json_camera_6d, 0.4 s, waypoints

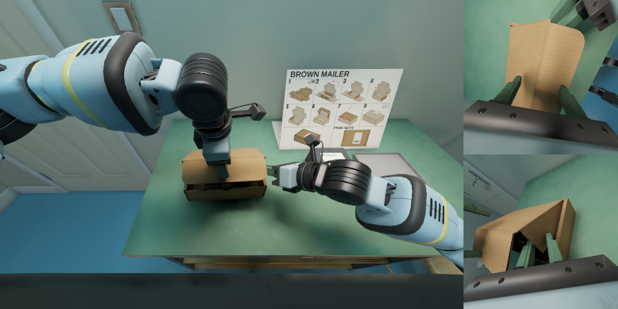R 90 42 470, -65 -6 76, 76 -6 65, 23. L -19 11 406, 10 50 86, 5 86 -51, 75. Base. Head 0 50. Camera 501, 0 -65 -76
{"right": {"position": [0.090, 0.042, 0.470], "rotation": [-0.009, -0.996, -0.088, 0.759, -0.064, 0.648], "gripper": 0.023}, "left": {"position": [-0.019, 0.011, 0.406], "rotation": [0.994, -0.092, -0.061, 0.048, 0.860, -0.508], "gripper": 0.075}, "base": [0.000, 0.000, 0.000], "head": [0.001, 0.868]}

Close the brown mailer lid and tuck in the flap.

{"right": {"position": [0.093, 0.041, 0.466], "rotation": [-0.009, -0.996, -0.088, 0.759, -0.064, 0.648], "gripper": 0.040}, "left": {"position": [-0.020, 0.012, 0.406], "rotation": [0.994, -0.092, -0.060, 0.048, 0.860, -0.507], "gripper": 0.075}, "base": [0.000, 0.000, 0.000], "head": [0.002, 0.868]}
